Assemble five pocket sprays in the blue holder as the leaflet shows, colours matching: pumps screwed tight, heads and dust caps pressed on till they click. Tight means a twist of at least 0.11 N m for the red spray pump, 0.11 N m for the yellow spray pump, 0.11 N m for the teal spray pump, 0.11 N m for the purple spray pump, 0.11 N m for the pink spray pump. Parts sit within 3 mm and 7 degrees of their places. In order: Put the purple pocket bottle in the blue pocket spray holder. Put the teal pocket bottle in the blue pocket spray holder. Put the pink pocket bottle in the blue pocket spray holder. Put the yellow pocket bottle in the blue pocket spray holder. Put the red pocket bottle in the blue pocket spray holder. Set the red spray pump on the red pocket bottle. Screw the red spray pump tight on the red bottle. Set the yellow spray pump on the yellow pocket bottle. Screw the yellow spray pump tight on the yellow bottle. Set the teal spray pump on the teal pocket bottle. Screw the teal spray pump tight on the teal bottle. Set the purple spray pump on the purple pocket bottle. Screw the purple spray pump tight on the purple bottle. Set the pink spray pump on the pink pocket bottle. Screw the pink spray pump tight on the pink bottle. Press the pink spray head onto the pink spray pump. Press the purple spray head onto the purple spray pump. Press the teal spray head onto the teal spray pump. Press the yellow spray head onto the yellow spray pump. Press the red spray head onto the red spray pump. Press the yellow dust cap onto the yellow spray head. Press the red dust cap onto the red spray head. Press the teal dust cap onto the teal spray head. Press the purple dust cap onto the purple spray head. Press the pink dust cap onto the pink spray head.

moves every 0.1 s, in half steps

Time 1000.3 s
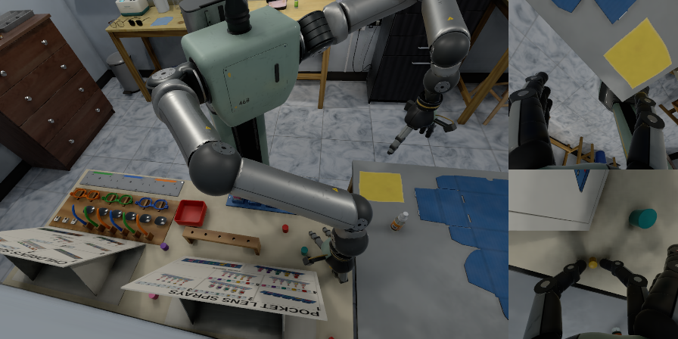C553 R539700303498600505473495596018t500481645i523602629m500517646r477601631e476594318 L615671392501600499414500448126t500576645i523426647m500426647r477426647e622580463

Rt500504500m500496500
Rt500504500m500496500
Rt500504500m500496500
Rt500504500m500496500
Rt500501500m500499500
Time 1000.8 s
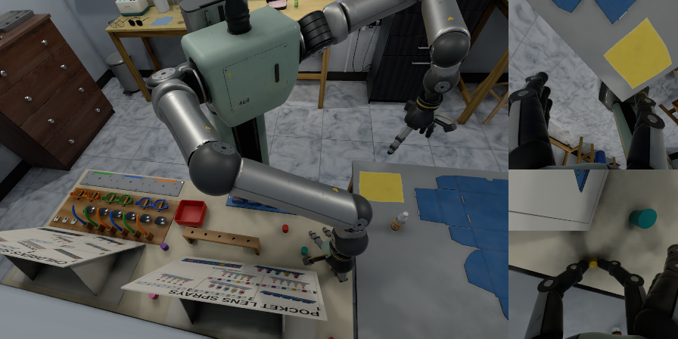C553 R539700303498600505473495596011t500485645i523602629m500513647r477600631e476594318 L615671392501600499414500448126t500576645i523426647m500426647r477426647e622580463

Rt500501499i500497503m500497498r500501499
Rr500499500
R497490501t500503499i500496504m500496499r500499501
R496480502i500495504
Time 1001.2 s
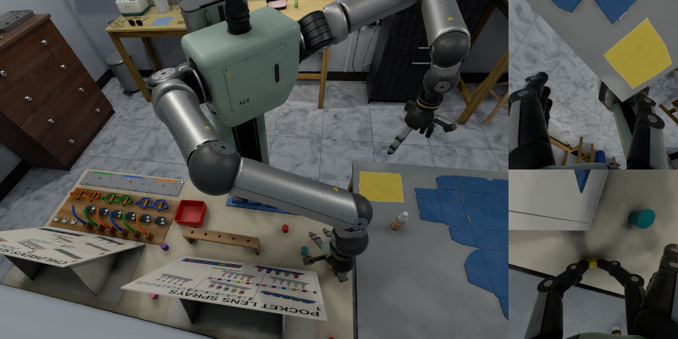C553 R539699303498600505473495596011t500485645i523599632m500513646r477597634e475593318 L615671392501600499414500448126t500576645i523426647m500426647r477426647e622580463

R496470502i500497502
R497468501
R497474501i500499501
R497486501
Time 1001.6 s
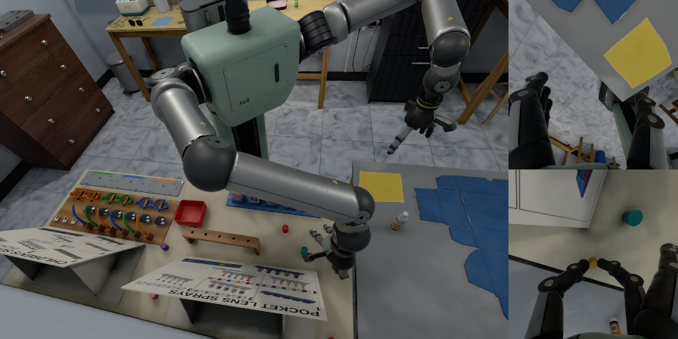C553 R539694303498600505473495596010t500485645i523597634m500513647r477599633e474590318 L615671392501600499414500448126t500576645i523426647m500426647r477426647e622580463

hold
hold
hold
R494488510i500501499r500499500
R486476522500496500500
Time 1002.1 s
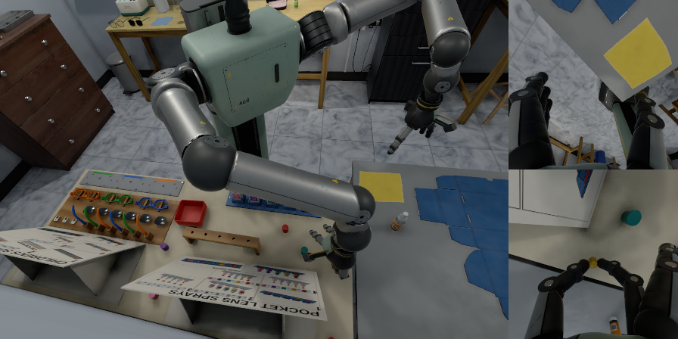C553 R539693303498600505473495596010t500485645i523596635m500513647r477598633e474589317 L615671392501600499414500448126t500576645i523426647m500426647r477426647e622580463

R476462542501486498500
R466454562501478498500i500499501r500498502
R461448574500474500500
R457450580502470501500
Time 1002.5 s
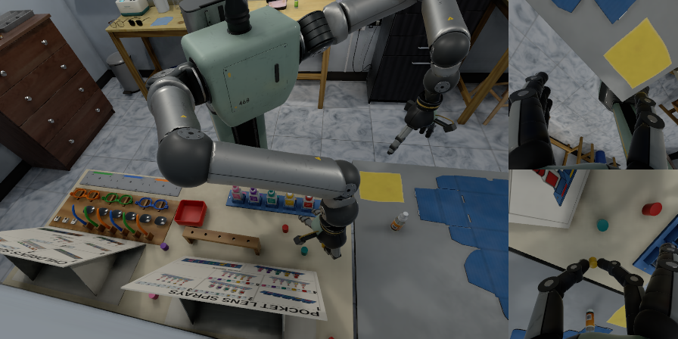C553 R533683315498600504459495591010t500485645i523596635m500513647r477597634e465581316 L615671392501600499414500448126t500576645i523426647m500426647r477426647e622580463

R457454580502472501500i500501499r500499501
R458458582502474501500i500502498r500501499
R458462582502482501500
R454464585502490501500i500499500r500502498e481474504
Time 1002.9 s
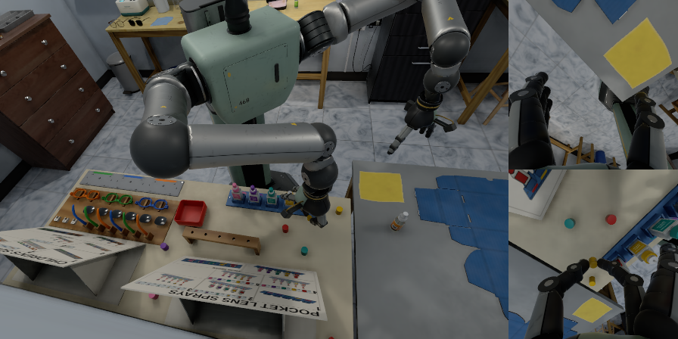C553 R524674333497600504443495582010t500485645i523597634m500513647r477596635e458574316 L615671392501600499414500448126t500576645i523426647m500426647r477426647e622580463

R453470586i500498501r500499500e483478504
R458480582e491486504
R464496569
R471508555
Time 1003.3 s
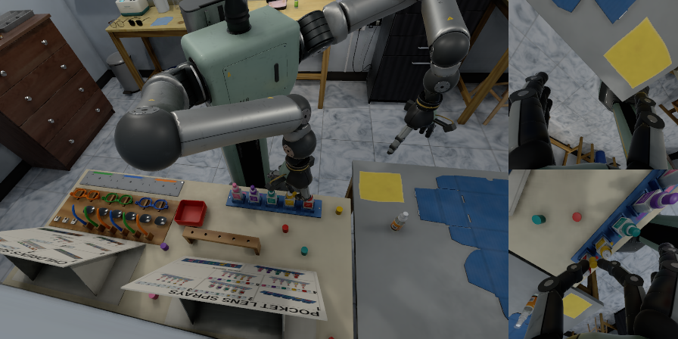C553 R515670350497600504442495581010t500485645i523595635m500513647r477595635e455570316 L615671392501600499414500448126t500576645i523426647m500426647r477426647e622580463

R481514535
R488514519
R495508508
hold
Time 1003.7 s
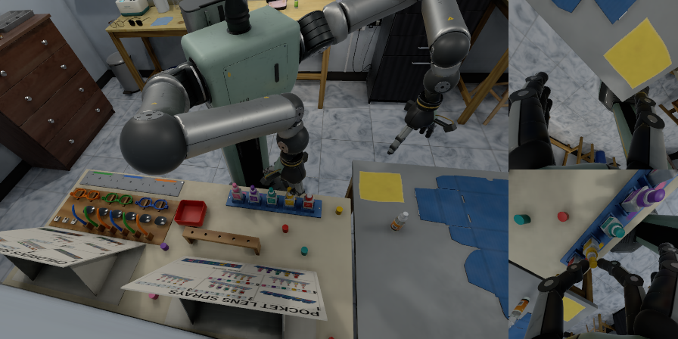C553 R513673355496600505442494581010t500485645i523595635m500513647r477595635e456572316 L615671392501600499414500448126t500576645i523426647m500426647r477426647e622580463

hold
hold
R497504501t500509497m500485494r500500501
R497506501t500519491i500497502m500470483r500498502
R497506501t500529483i500496503m500458469r500493504
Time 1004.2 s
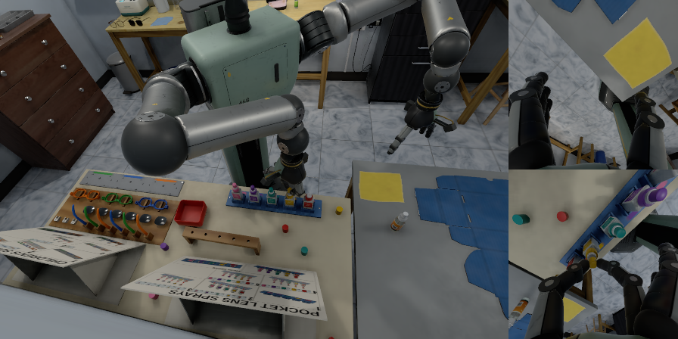C553 R513674355496600505442494581008t500486645i523594635m500511646r477596635e457573316 L615671392501600499414500448126t500576645i523426647m500426647r477426647e622580463

R498502503t500530482i500494504m500457468r500494504
R498500503t500530482i500493504r500493504
R502500501i500493504r500493504
R501500498i500494504r500493504
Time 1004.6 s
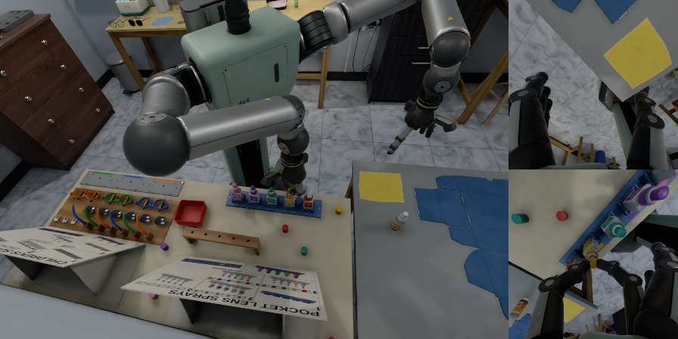C553 R513674355496600505442494581006t500487644i523587640m500511646r477587641e457573316 L615671392501600499414500448126t500576645i523426647m500426647r477426647e622580463

R498500496i500495503r500493504
R494500499i500494503r500494503
R493500500i500494503r500495502
R494502501
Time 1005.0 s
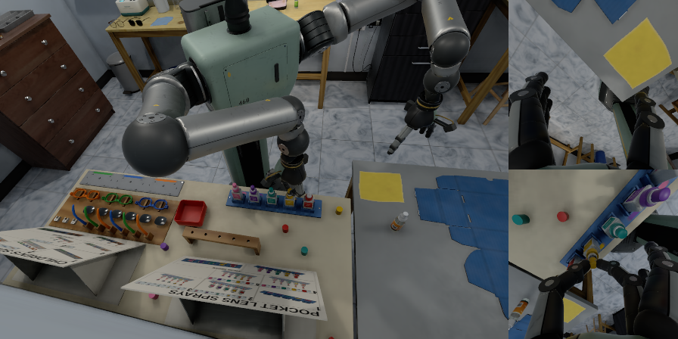C553 R513674354496600505442494581006t500487644i523580644m500511646r477579644e457573315 L615671392501600499414500448126t500576645i523426647m500426647r477426647e622580463

R498504503
R501506503
R499508502
R497512501
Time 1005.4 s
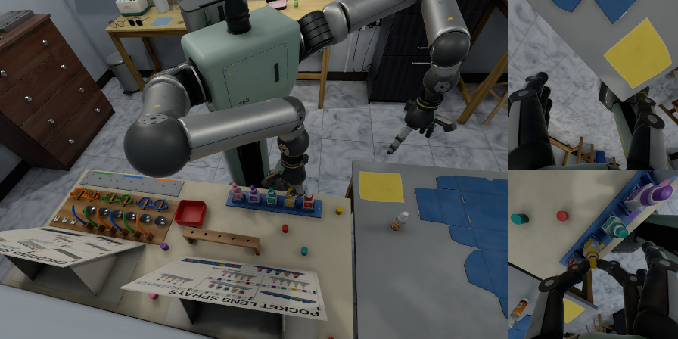C553 R513675355496600505442494581006t500488644i523578645m500511646r477577645e457574315 L615671392501600499414500448126t500576645i523426647m500426647r477426647e622580463

R497516501
R497518501
R496518500
hold
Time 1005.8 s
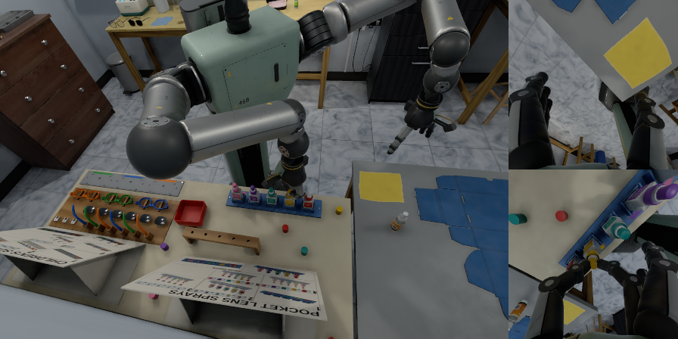C553 R513676354497600505442494581006t500488643i523578645m500511645r477578645e458575315 L615671392501600499414500448126t500576645i523426647m500426647r477426647e622580463

R496510502
R496504502
R496496500
R496494500
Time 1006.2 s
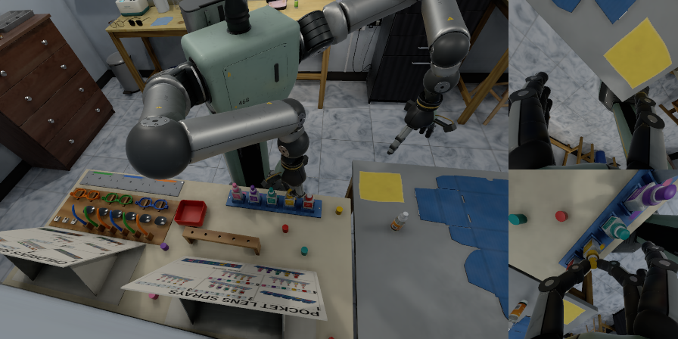C553 R513676354496600505442494581006t500488643i523578645m500511646r477578645e457575315 L615671392501600499414500448126t500576645i523426647m500426647r477426647e622580463

R497492501
R499492502
R499494502
hold
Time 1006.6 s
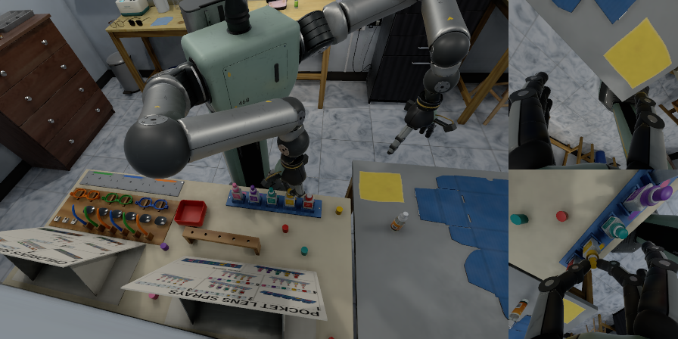C553 R513675355496600505442494581006t500488643i523578645m500511646r477578645e457574315 L615671392501600499414500448126t500576645i523426647m500426647r477426647e622580463

hold
R497502501
R497506501t500522488m500465479
Rt500508497m500487495
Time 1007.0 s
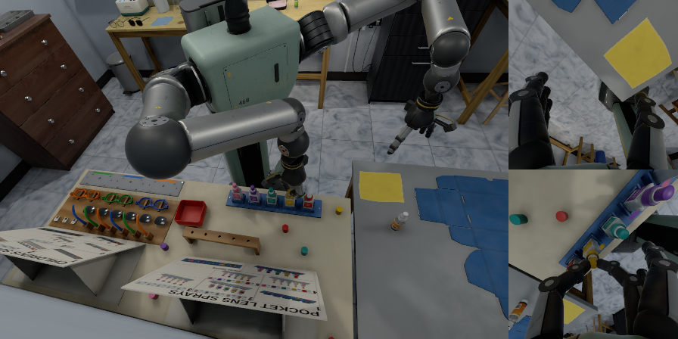C553 R513676355496600505442494581006t500488643i523578645m500512646r477578645e457574315 L615671392501600499414500448126t500576645i523426647m500426647r477426647e622580463

Rt500499500m500499500
Rm500500499
Rt500500499m500500499
Rt500500499m500500499
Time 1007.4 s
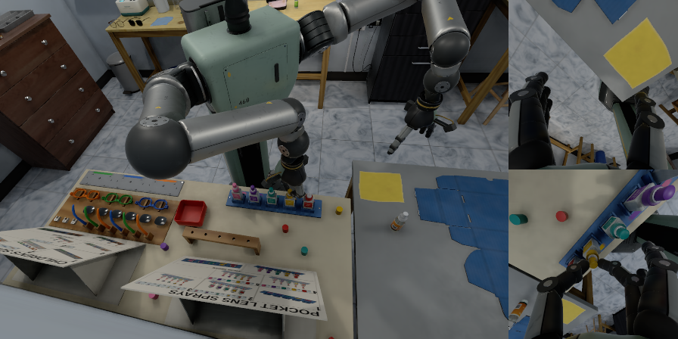C553 R513676354496600505442494581011t500485644i523578645m500514646r477578645e457574315 L615671392501600499414500448126t500576645i523426647m500426647r477426647e622580463

Rt500498500i500502499m500502500r500502499
Rt500496500m500504500
Rt500496500m500504500
Ri500507496r500507497
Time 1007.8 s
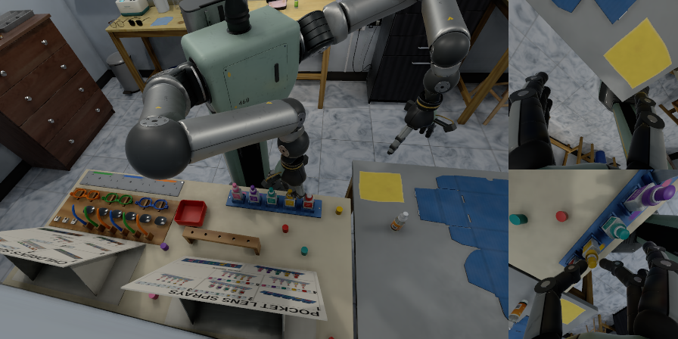C553 R513676354496600505442494581018t500482644i523580644m500517646r477579644e457575315 L615671392501600499414500448126t500576645i523426647m500426647r477426647e622580463

Rt500498500i500515492r500512493
Rt500499501i500517490r500514492
Rt500499501i500514490r500513491
Rt500499501i500506495r500510493
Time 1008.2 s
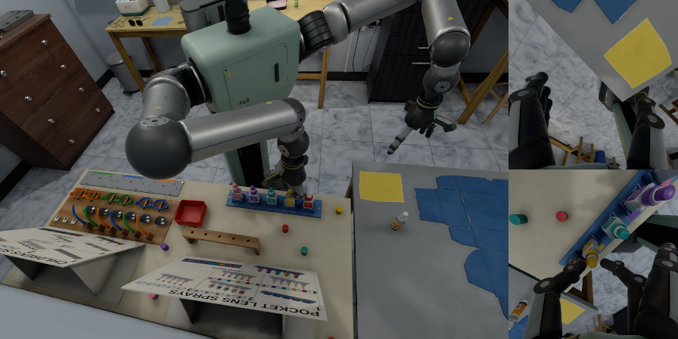C553 R513676354496600505442494581020t500480644i523596635m500518646r477593636e457575315 L615671392501600499414500448126t500576645i523426647m500426647r477426647e622580463

Ri500506494r500508494
R497498501t500498500i500508493m500502500
R500486500499506497500r500504497
R507472493500514496500i500504496
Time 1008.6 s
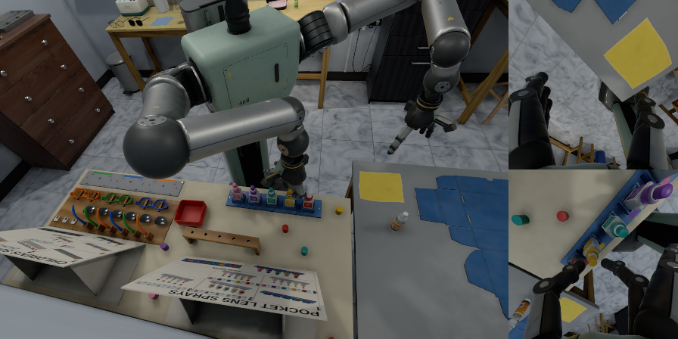C553 R513674354498600505445495583023t500479645i523602630m500520646r477602630e457574315 L615671392501600499414500448126t500576645i523426647m500426647r477426647e622580463

R525468468503528495500i500502498e481486500
R540470443504542493500
R550482427505554489500
R549498425504560486500i500504497
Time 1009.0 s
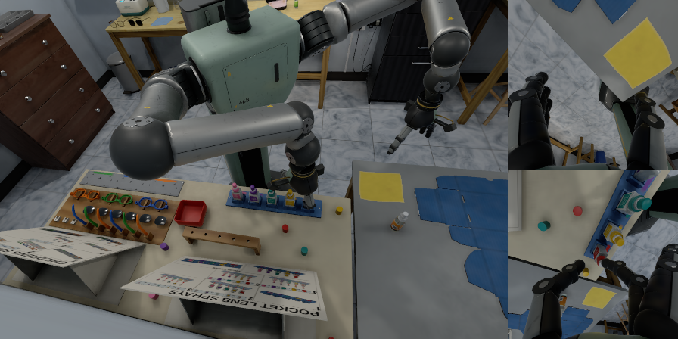C553 R523669342506600508475494597024t500478645i523600631m500520646r477603629e452573314 L615671392501600499414500448126t500576645i523426647m500426647r477426647e622580463

R547508421502566485500
R543512423498570485500i500502498
R540514428496570483500e494526491
R539514430494570482500e501524494
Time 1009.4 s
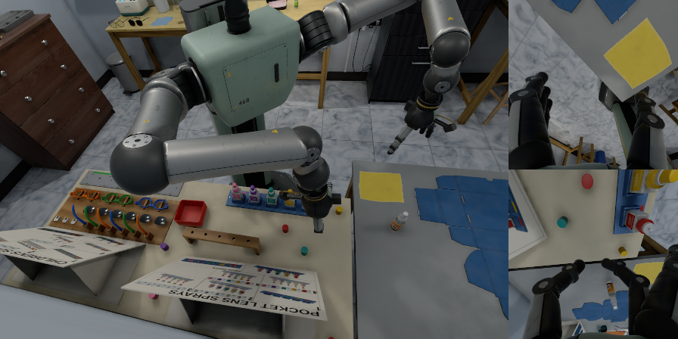C553 R533672325519598500525495597024t500478645i523603629m500520646r477603629e449580312 L615671392501600499414500448126t500576645i523426647m500426647r477426647e622580463

R536516431493572484500e510528495
R535520430491574485500e518524497
R532522430490574486500
R532520430487574487500
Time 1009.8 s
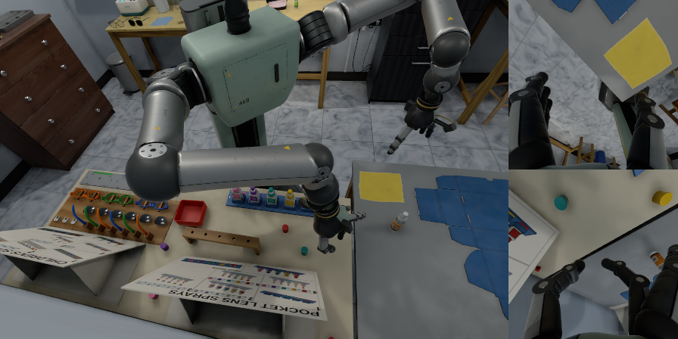C553 R541677309524595482572495569024t500478645i523603629m500520646r477603629e453585311 L615671392501600499414500448126t500576645i523426647m500426647r477426647e622580463

R529522431486574489500
R526524429485572490500
R522524427483570494500
R519526425483572497500
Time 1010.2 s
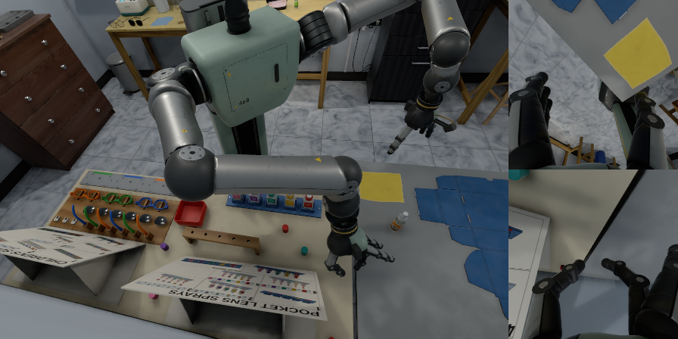C553 R547682293513591461597495522024t500478645i523603629m500520646r477603629e466591314 L615671392501600499414500448126t500576645i523426647m500426647r477426647e622580463

R514528421484570499500e597528541
R508530420484566499500e597532549
R499526426486556500500e587538550
R486526435487548501500e576550548
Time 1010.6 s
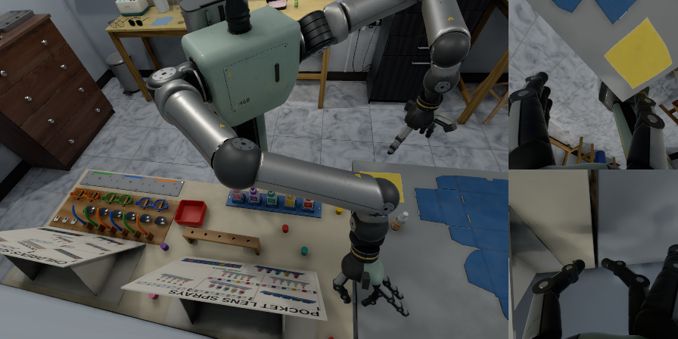C553 R548689275492587451597496476024t500478645i523603629m500520646r477603629e485598323 L615671392501600499414500448126t500576645i523426647m500426647r477426647e622580463

R479520440489542503500
R471516451491532504500
R467514458493526503500
R463514461494522501500
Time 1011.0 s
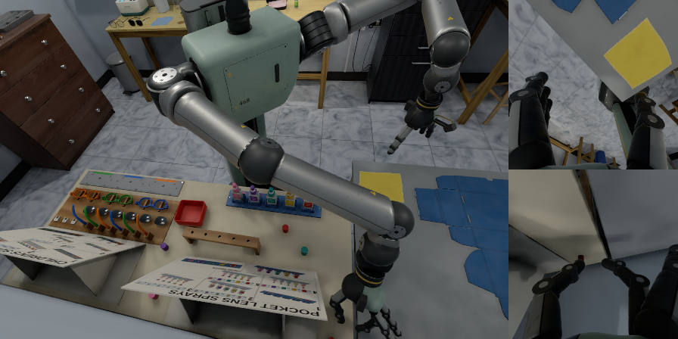C553 R542693264478584450589496454024t500478645i523603629m500520646r477603629e496608332 L615671392501600499414500448126t500576645i523426647m500426647r477426647e622580463

R457512464496516502500
R449510468497508501500
R454506479
R464502487
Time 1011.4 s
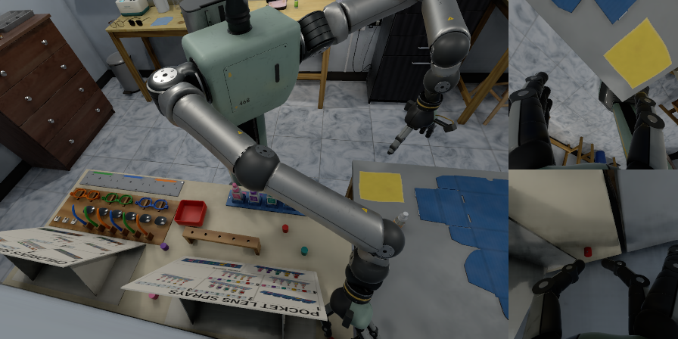C553 R533695258475583450586495449024t500478645i523603629m500520646r477603629e493610329 L615671392501600499414500448126t500576645i523426647m500426647r477426647e622580463

R480500497
hold
hold
hold
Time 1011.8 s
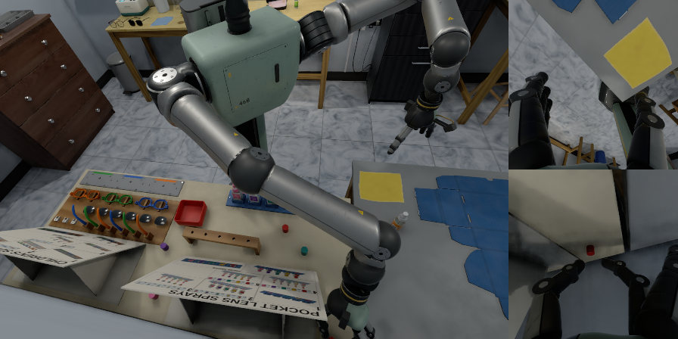C553 R532695257475583450586495449024t500478645i523603629m500520646r477603629e490610327 L615671392501600499414500448126t500576645i523426647m500426647r477426647e622580463

R494498501
hold
hold
R494498501
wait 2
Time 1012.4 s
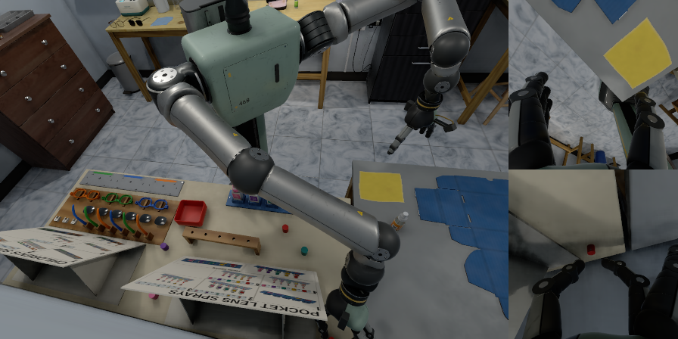C553 R532695257475583450586496449024t500478645i523603629m500520646r477603629e490609327 L615671392501600499414500448126t500576645i523426647m500426647r477426647e622580463

R495508504
R497518505500498500500
R497522505500500500500
R498518503
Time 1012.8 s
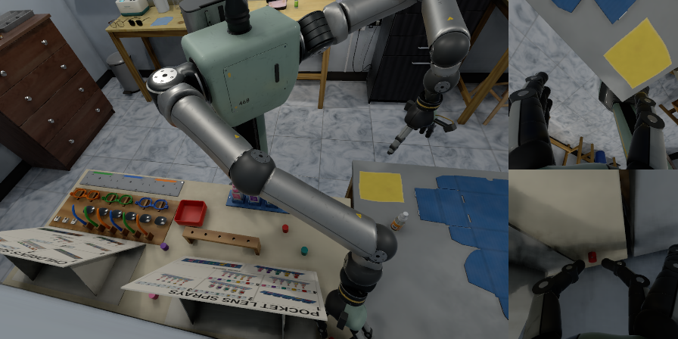C553 R532699258475583450586496449024t500478645i523603629m500520646r477603629e490612327 L615671392501600499414500448126t500576645i523426647m500426647r477426647e622580463

R498512503
R496506502
R496502502
hold
Rt500500501
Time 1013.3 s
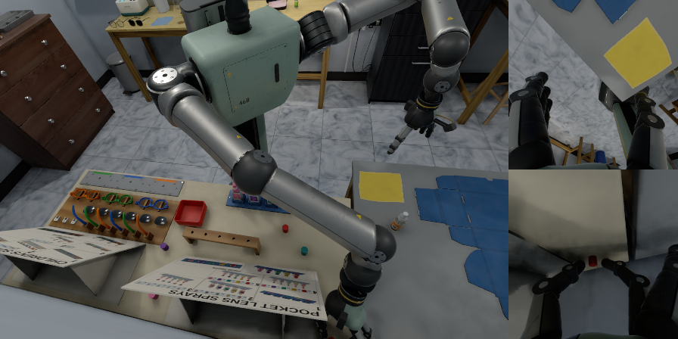C553 R532700258474583450586496449024t500479644i523603629m500520646r477603629e491613328 L615671392501600499414500448126t500576645i523426647m500426647r477426647e622580463

Rt500502501m500498501
Rt500504501m500496501
Rt500504500m500496500
Rt500505500m500494500
Rt500506500m500494500
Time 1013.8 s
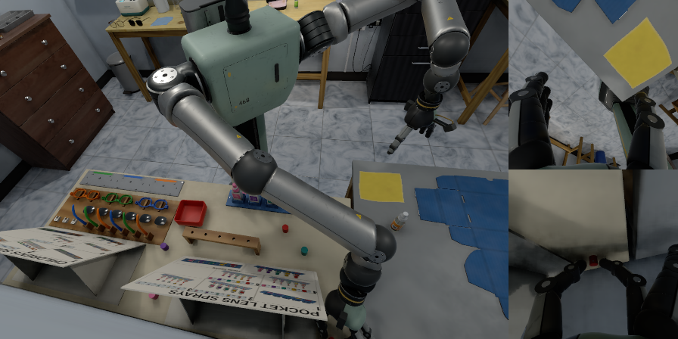C553 R531700258474583450586496449017t500481645i523603629m500516647r477603629e491613328 L615671392501600499414500448126t500576645i523426647m500426647r477426647e622580463

Rm500495500
Rt500506500m500494500
Rt500501499m500498499
Rt500503499i500497502m500496498r500499501
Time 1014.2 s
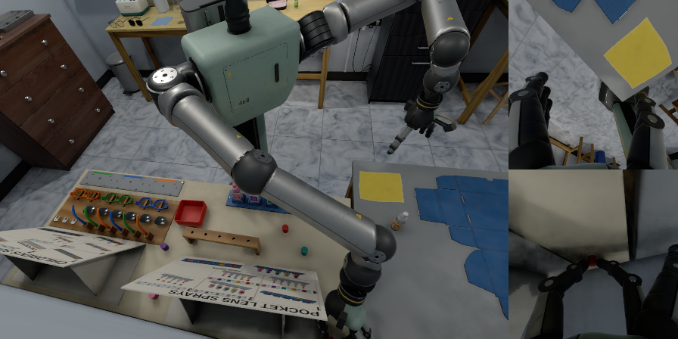C553 R531700258474583450586496449011t500484646i523603629m500512647r477603629e491613328 L615671392501600499414500448126t500576645i523426647m500426647r477426647e622580463

Ri500495504r500497502
R499498502t500504499i500495504m500495499r500497503
R499488502m500496499r500497502
R497476501t500504499i500497503r500496503
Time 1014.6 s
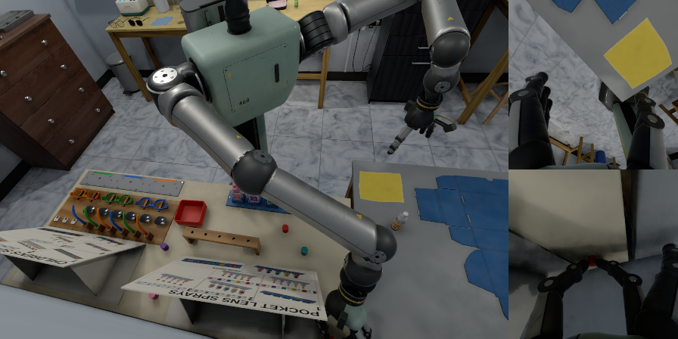C553 R532700258475583450586496449010t500484645i523598633m500512647r477600632e491613328 L615671392501600499414500448126t500576645i523426647m500426647r477426647e622580463

R496468502
R493470503
R496478502
R496490502i500500499m500495498r500498501
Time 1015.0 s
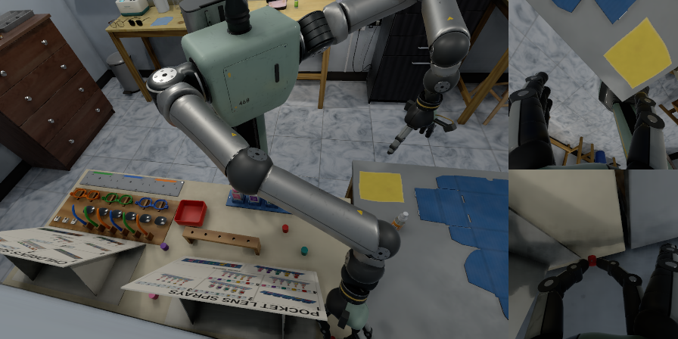C553 R532694258475583450586495449010t500484645i523596635m500512647r477596634e489609326 L615671392501600499414500448126t500576645i523426647m500426647r477426647e622580463

R496496502
Ri500499500
hold
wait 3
R498498503
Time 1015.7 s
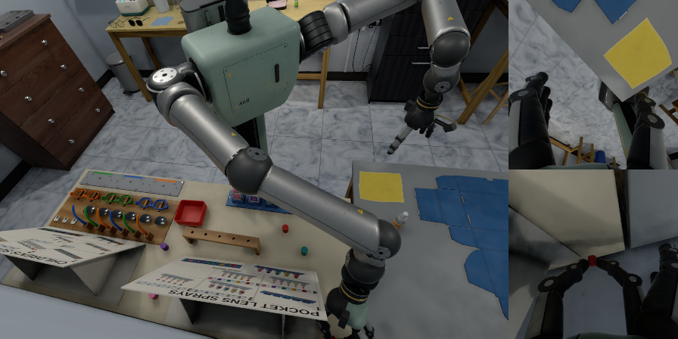C553 R532694258475583450586496449010t500484645i523595635m500512647r477594635e489608326 L615671392501600499414500448126t500576645i523426647m500426647r477426647e622580463

hold
hold
hold
R508498514500494500500
R521496527500488500500
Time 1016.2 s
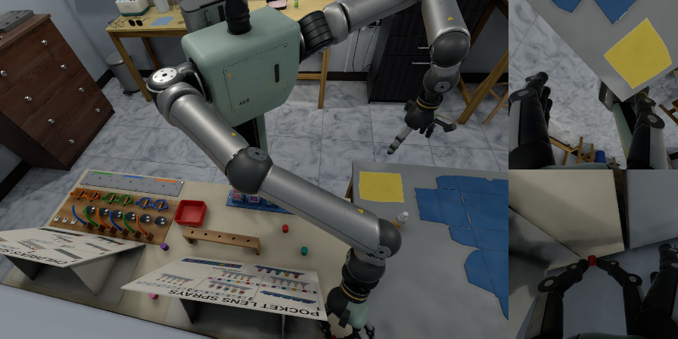C553 R533694259475583449587496451010t500484645i523595635m500512647r477594635e489608326 L615671392501600499414500448126t500576645i523426647m500426647r477426647e622580463

R535492550500474500500
R543488571500460500500e473460479 Le500496496
R543484586500446500500
R537480589500440500500
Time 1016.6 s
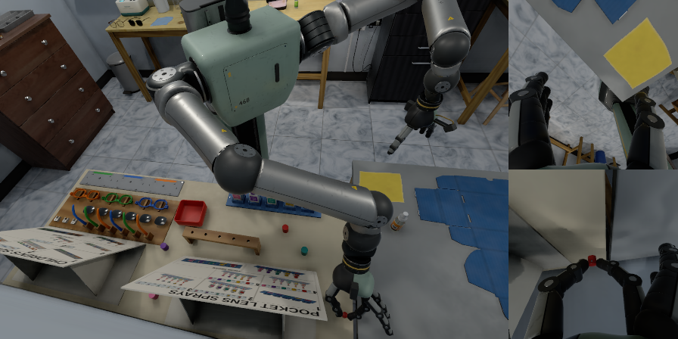C553 R542691273491582444597496478010t500484645i523595635m500512647r477594635e483600322 L615671392501600499414500448126t500576645i523426647m500426647r477426647e622580463

R529478589501436498500
R524476593501430498500
R514474591501428498500e442460476
R509474591500428500500e437458480
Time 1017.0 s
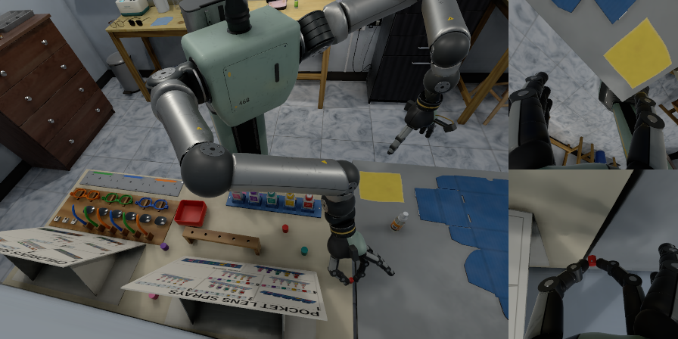C553 R548687293520582447596495528010t500484645i523595635m500512647r477594635e471591316 L615671392501600499414500448126t500576645i523426647m500426647r477426647e622580463

R504472588502428501500e436466481
R501472585503428499500e429472482
R495472587501426498500e428480483
R492472589501426498500e429484486
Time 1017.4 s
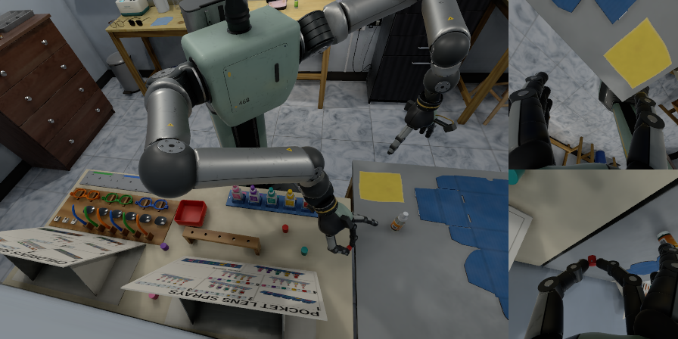C553 R549681312544582465568495574010t500484645i523595635m500512647r477594635e456584312 L615671392501600499414500448126t500576645i523426647m500426647r477426647e622580463

R484472589503428499500e431488490
R479472591503428499500e436490493
R472474591501432498500e439490495
R464476588501438498500
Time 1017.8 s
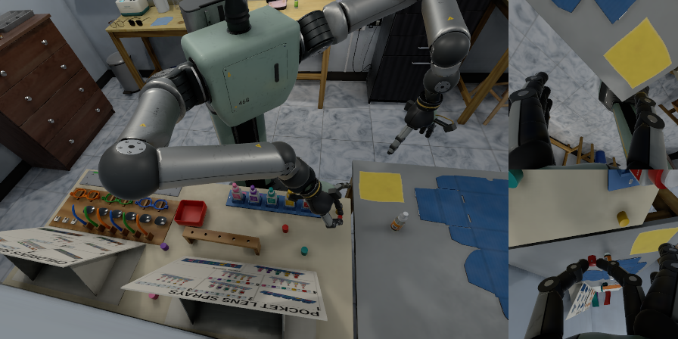C553 R545675332556582492522494597010t500484645i523595635m500512647r477594635e443581310 L615671392501600499414500448126t500576645i523426647m500426647r477426647e622580463

R451482582502446501500
R442486574502454501500
R438494558500472500500
R441500541500488500500e457500501
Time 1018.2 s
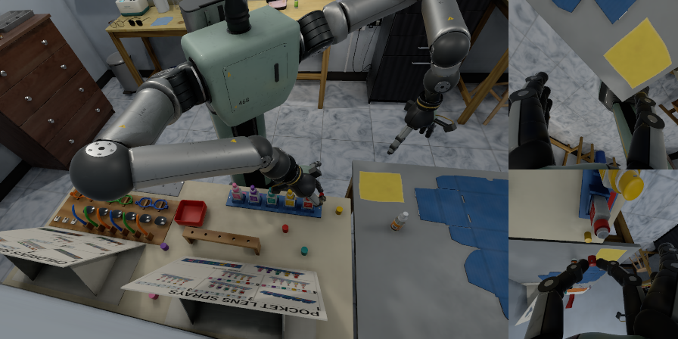C553 R533672349556582510490494599010t500484645i523595635m500512647r477594635e432580310 L615671392501600499414500448126t500576645i523426647m500426647r477426647e622580463

R455502524e468500502
R472502511e478502501
R486502503e488502500
hold
